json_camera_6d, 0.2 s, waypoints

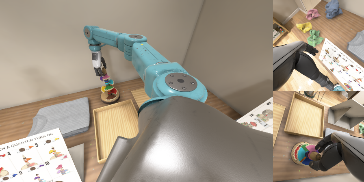R -218 -135 680, 9 37 92, -19 92 -35, 40, tips 15 19 124, 24 74 126, 7 74 125. L -546 185 132, 42 44 79, 88 -42 -23, 96, tips 15 12 123, 21 -106 124, 4 -106 125. Base. Head -71 43. Camera 630, 0 -73 -69
{"right": {"position": [-0.218, -0.135, 0.680], "rotation": [0.977, 0.145, -0.156, -0.192, 0.916, -0.352], "gripper": 0.040, "thumb": [0.015, 0.019, 0.124], "index": [0.024, 0.074, 0.126], "middle": [0.007, 0.074, 0.125]}, "left": {"position": [-0.546, 0.185, 0.132], "rotation": [-0.228, -0.793, 0.564, 0.877, -0.419, -0.234], "gripper": 0.096, "thumb": [0.015, 0.012, 0.123], "index": [0.021, -0.106, 0.124], "middle": [0.004, -0.106, 0.125]}, "base": [0.000, 0.000, 0.000], "head": [-1.234, 0.756]}

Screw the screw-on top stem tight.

{"right": {"position": [-0.216, -0.136, 0.681], "rotation": [0.965, -0.181, 0.190, 0.238, 0.908, -0.344], "gripper": 0.040, "thumb": [0.016, 0.020, 0.124], "index": [0.024, 0.074, 0.126], "middle": [0.007, 0.074, 0.125]}, "left": {"position": [-0.545, 0.185, 0.132], "rotation": [-0.228, -0.793, 0.564, 0.877, -0.419, -0.235], "gripper": 0.096, "thumb": [0.015, 0.012, 0.123], "index": [0.021, -0.106, 0.124], "middle": [0.004, -0.106, 0.125]}, "base": [0.000, 0.000, 0.000], "head": [-1.232, 0.756]}
